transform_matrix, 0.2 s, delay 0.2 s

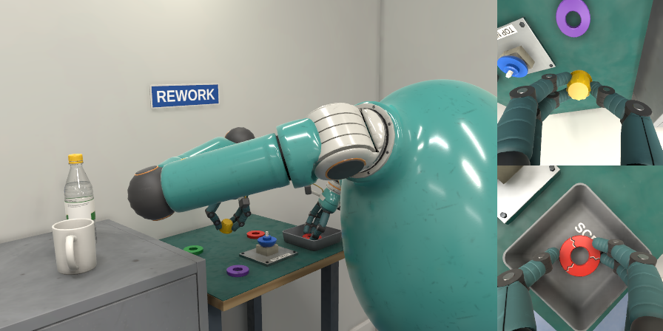R 438 -167 826, 36 28 -89, 72 -68 8, 47, tips 0 -36 145, 12 24 147, -12 34 146. L 466 131 919, 39 -11 -91, 34 94 3, 19, tips 0 19 145, 12 -19 147, -12 -16 147. Base. Camera -424 854 1264, 73 -66 -17, -67 -74 -3
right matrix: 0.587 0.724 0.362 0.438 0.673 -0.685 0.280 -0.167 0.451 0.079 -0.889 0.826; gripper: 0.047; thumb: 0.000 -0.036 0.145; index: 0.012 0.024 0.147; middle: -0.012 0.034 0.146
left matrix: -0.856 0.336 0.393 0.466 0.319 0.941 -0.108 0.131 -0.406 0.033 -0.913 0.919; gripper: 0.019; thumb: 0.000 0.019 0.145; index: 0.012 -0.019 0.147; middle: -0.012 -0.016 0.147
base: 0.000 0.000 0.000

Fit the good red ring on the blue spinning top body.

right matrix: 0.622 0.689 0.373 0.456 0.645 -0.720 0.254 -0.159 0.444 0.083 -0.892 0.876; gripper: 0.075; thumb: 0.000 -0.049 0.145; index: 0.012 0.045 0.147; middle: -0.012 0.046 0.146
left matrix: -0.856 0.336 0.393 0.466 0.319 0.941 -0.108 0.131 -0.407 0.033 -0.913 0.919; gripper: 0.004; thumb: 0.000 0.002 0.139; index: 0.012 -0.001 0.139; middle: -0.012 -0.004 0.142
